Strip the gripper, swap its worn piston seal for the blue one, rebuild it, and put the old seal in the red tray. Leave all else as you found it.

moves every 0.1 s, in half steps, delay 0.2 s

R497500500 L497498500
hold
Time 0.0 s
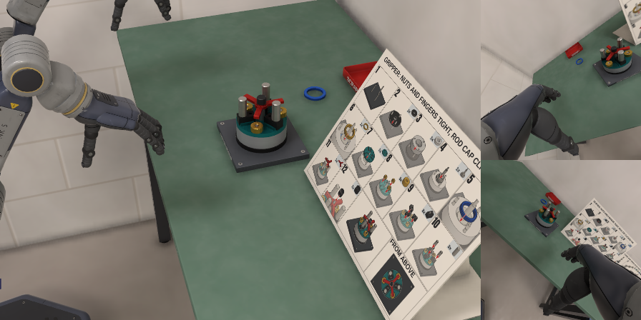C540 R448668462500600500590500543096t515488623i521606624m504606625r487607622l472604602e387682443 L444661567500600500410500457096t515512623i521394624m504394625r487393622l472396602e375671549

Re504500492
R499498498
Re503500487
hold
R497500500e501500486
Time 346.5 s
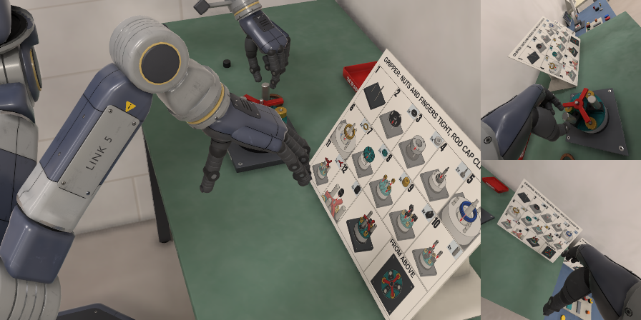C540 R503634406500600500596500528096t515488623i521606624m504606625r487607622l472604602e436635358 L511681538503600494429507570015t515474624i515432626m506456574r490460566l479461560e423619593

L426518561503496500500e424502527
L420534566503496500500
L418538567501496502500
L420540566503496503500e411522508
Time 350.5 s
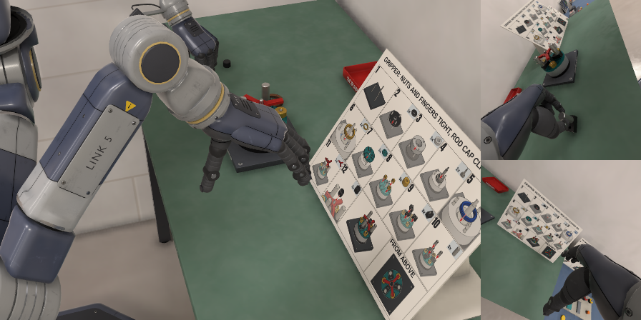C540 R503634406500600500596500528096t515488623i521606624m504606625r487607622l472604602e437635358 L473702571502600498424502565005t515468624i516441626m506456572r490460563l479461557e380629598

Lt501487496m500500497r500500497l500500498
L499498498
L499492498m500500497r500499498l500499498
L502480496e505480506
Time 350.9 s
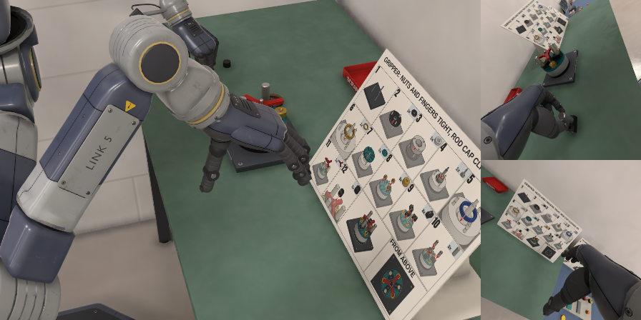C540 R503634406500600500596500528096t515488623i521606624m504606625r487607622l472604602e437635358 L473702571502600498424503565005t515468624i516441626m506456568r490460560l479461554e380629598

L515460480502494499500
L531444459500488500500t501486496m500500497r499499499l500499499
L547438441500486500500
L556438433500482500500
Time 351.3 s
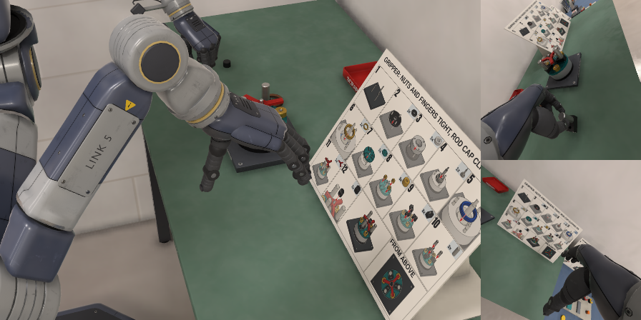C540 R503634407500600500596500528096t515488623i521606624m504606625r487607622l472604602e436635358 L475696568502600499422502563005t515468624i516441626m507456565r491459558l479460552e382625599

L560440428500480500500m500499499r500499499l500499499e580438506
L560440428499480498500e587432498
L557440427499482498500
L555442429500482500500r500499499
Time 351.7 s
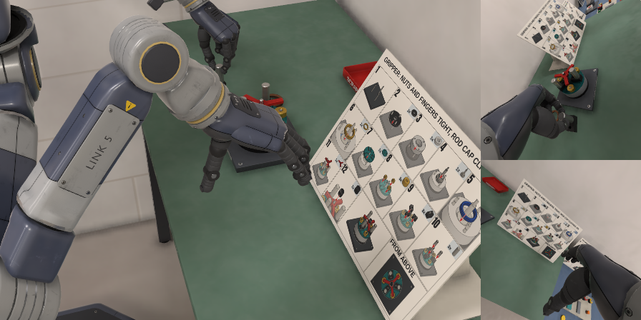C540 R503634406500600500596500528096t515488623i521606624m504606625r487607622l472604602e436635358 L486684555502600499416502554005t515468624i516441626m507456563r490459557l478459551e396614601

L557444427500480500500
L561450426499478498500e590462465
L564472424499478498500e595476455
L563494422500478500500e598496446
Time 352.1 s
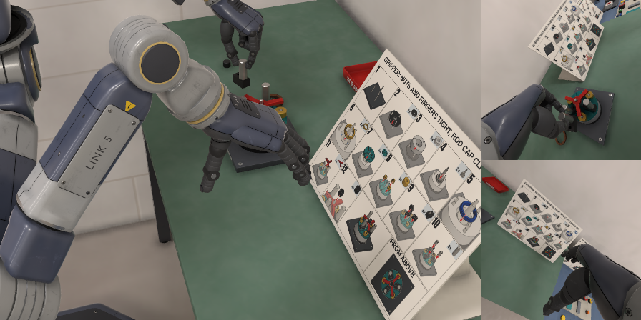C540 R503634406500600500596500528096t515488623i521606624m504606625r487607622l472604602e436635358 L501671538502600499408502540005t515468624i516441626m507455563r490458556l478458551e415602598

L553508433500480500500e583508447
L542512450499486498500e559516459
L522508474499492498500e532512476
L504502492
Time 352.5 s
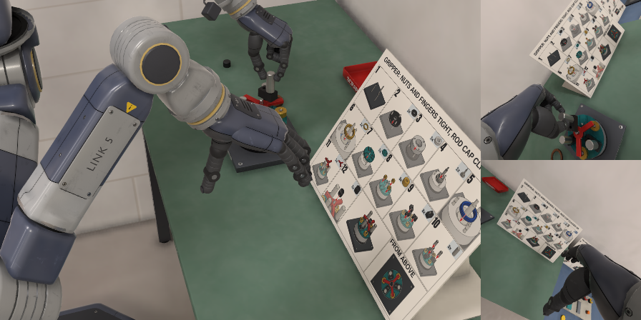C540 R503635406500600500596500528096t515488623i521606624m504606625r487607622l472604602e436635358 L514670523502600500404502527005t515468624i516441626m507455563r490457556l478458551e435600587

L497498500
hold
hold
hold
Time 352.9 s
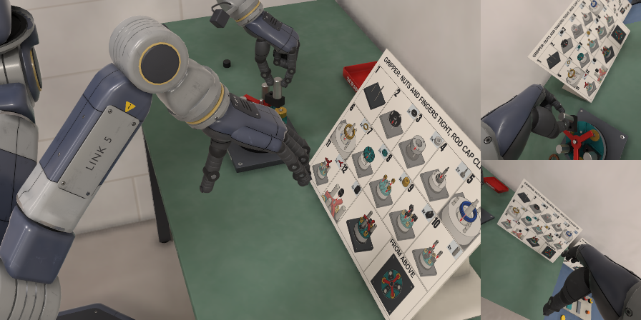C540 R503634406500600500596500528096t515488623i521606624m504606625r487607622l472604602e436635358 L517671520502600499403502523005t515468624i516441626m507455563r490457556l478458551e439601584

L498524501500502500500
L498546501503504500500
L495550504e507528496
L494540505e503520497
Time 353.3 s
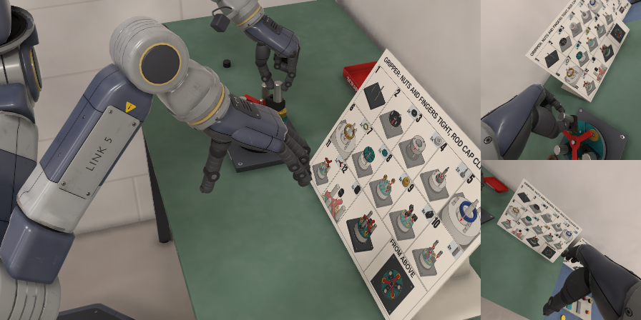C540 R503635406500600500596500528096t515488623i521606624m504606625r487607622l472604602e436635358 L517675520502600499403502524005t515468624i516441626m507455563r490457556l478458551e439603584

L493524504
L496508501
hold
hold
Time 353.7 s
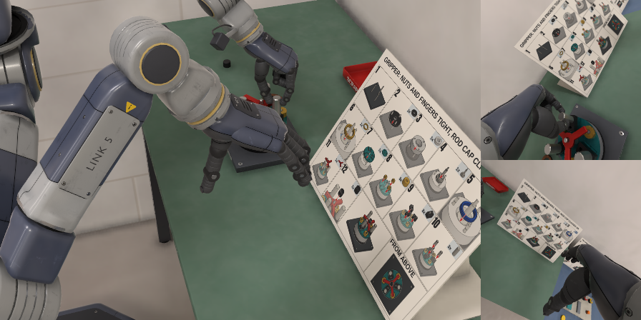C540 R503635406500600500596500528096t515488623i521606624m504606625r487607622l472604602e436635358 L517682520502600500403502525005t515468624i516441626m507455563r490457556l478458551e440608584

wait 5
L496498501
hold
hold
hold
hold
L496500501
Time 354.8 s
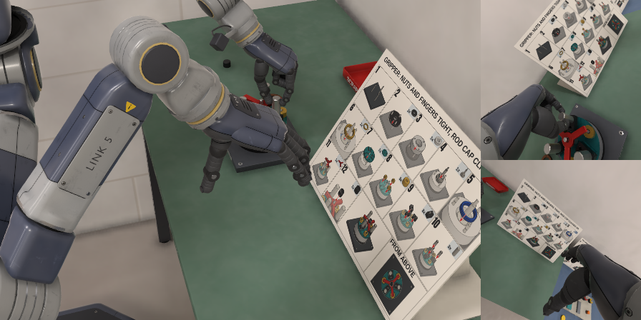C540 R503635406500600500596500528096t515488623i521606624m504606625r487607622l472604602e436635358 L517683520502600500403502525005t515468624i516441626m507455563r490457556l478458551e440608584

L496504501502500499500t502486496
L496506501
L497508500
L498510501
L498508501
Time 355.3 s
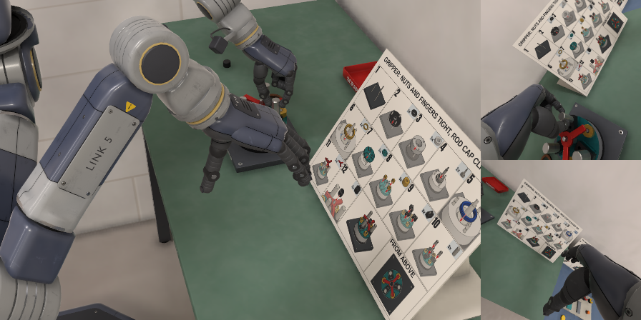C540 R503635406500600500596500528096t515488623i521606624m504606625r487607622l472604602e436635358 L516684520503600501403502525005t516468624i516441626m507455563r490457556l478458551e440609584

L496502501
hold
hold
L498500501t502488496i502512496
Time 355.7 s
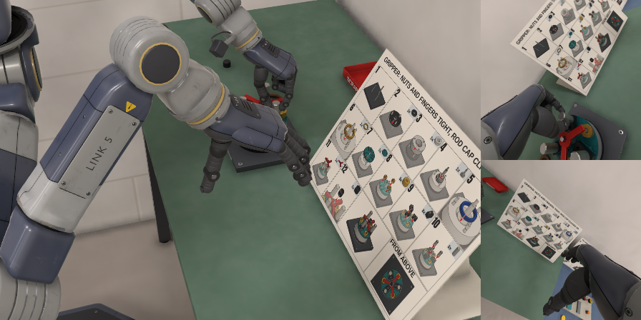C540 R503635406500600500596500528096t515488623i521606624m504606625r487607622l472604602e436635358 L516685520503600501403502525005t516468624i516440626m507455563r490457556l478458551e440610583

Lt501494499i501505499
Lt500501500i500499500
L496500501t500502500i500498500
Lt500503500i499497500
Lt500504500i499497500
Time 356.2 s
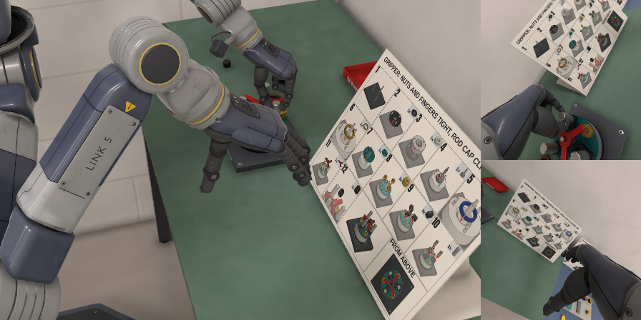C540 R503635406500600500596500528096t515488623i521606624m504606625r487607622l472604602e436635358 L516686520503600501403502525006t516468625i516439626m507455563r490457556l478458551e440610583

Lt500505500i499494500m500500502r500502502l500501501
Lm500501507r500502506l501502505
Lm500501505r500500505l500502504
Li500499500m500501507r500501504l501501506
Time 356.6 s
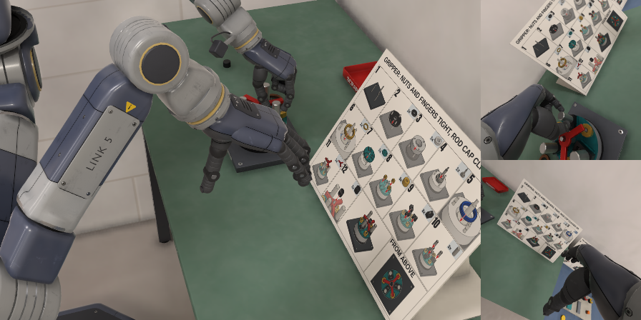C540 R503635406500600500596500528096t515488623i521606624m504606625r487607622l472604602e436635358 L516686520503600501403502525012t516472625i515435626m507455563r490458556l478459551e440610583

Lm500499504r500500502
Lr500500502l501500504
Lm499500502r500500502l500500502
Lr500500502l500500502
